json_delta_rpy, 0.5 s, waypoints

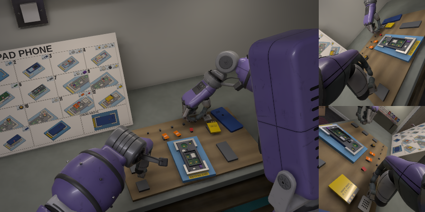R 618 -58 12, 0 0 -100, 6 100 0, 0, tips 17 37 106, 19 54 108, 6 43 71, -10 40 63. L 465 183 44, 0 0 -100, -83 55 0, 0, tips 18 -37 106, 19 -58 108, 7 -44 74, -10 -40 66. Base. Camera -103 397 761, 71 -32 -63, -41 -91 0

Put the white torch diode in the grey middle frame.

{"right": {"position": {"x": -8.2, "y": 6.4, "z": 26.3}, "rotation": {"roll": 0.0, "pitch": 0.0, "yaw": -0.5}, "thumb": {"thumb_x": 0.1, "thumb_y": 2.0, "thumb_z": -0.8}, "index": {"index_x": 0.0, "index_y": -1.8, "index_z": -0.9}, "middle": {"middle_x": -0.1, "middle_y": -0.1, "middle_z": -0.2}, "ring": {"ring_x": 0.0, "ring_y": 0.0, "ring_z": -0.1}}, "left": {"position": {"x": -0.1, "y": 0.2, "z": 0.0}, "thumb": {"thumb_x": -0.1, "thumb_y": -0.1, "thumb_z": 0.0}, "middle": {"middle_x": 0.0, "middle_y": -0.1, "middle_z": -0.7}, "ring": {"ring_x": 0.0, "ring_y": 0.0, "ring_z": 0.1}}, "base": {"forward": -0.1, "left": -0.1, "turn_left": 0.0}}
